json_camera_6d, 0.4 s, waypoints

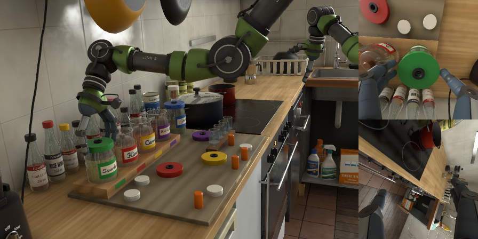R 514 -236 1506, -20 44 88, -26 -89 38, 126, tips 0 -75 146, 12 74 147, -12 74 147. L -222 63 963, 7 95 29, -45 29 -84, 89, tips 0 54 146, 12 -52 146, -12 -52 146. Base. Camera 460, -6 -96 -28
{"right": {"position": [0.514, -0.236, 1.506], "rotation": [-0.944, 0.148, -0.293, -0.258, -0.888, 0.381], "gripper": 0.126, "thumb": [0.000, -0.075, 0.146], "index": [0.012, 0.074, 0.147], "middle": [-0.012, 0.074, 0.147]}, "left": {"position": [-0.222, 0.063, 0.963], "rotation": [0.889, 0.076, -0.451, -0.453, 0.292, -0.843], "gripper": 0.089, "thumb": [0.000, 0.054, 0.146], "index": [0.012, -0.052, 0.146], "middle": [-0.012, -0.052, 0.146]}, "base": [0.000, 0.000, 0.000]}

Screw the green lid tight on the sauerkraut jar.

{"right": {"position": [0.514, -0.236, 1.506], "rotation": [-0.944, 0.148, -0.293, -0.258, -0.888, 0.381], "gripper": 0.126, "thumb": [0.000, -0.075, 0.146], "index": [0.012, 0.074, 0.147], "middle": [-0.012, 0.074, 0.147]}, "left": {"position": [-0.223, 0.062, 0.961], "rotation": [0.992, -0.096, 0.087, 0.111, 0.273, -0.956], "gripper": 0.088, "thumb": [0.000, 0.053, 0.146], "index": [0.012, -0.051, 0.146], "middle": [-0.012, -0.052, 0.146]}, "base": [0.000, 0.000, 0.000]}
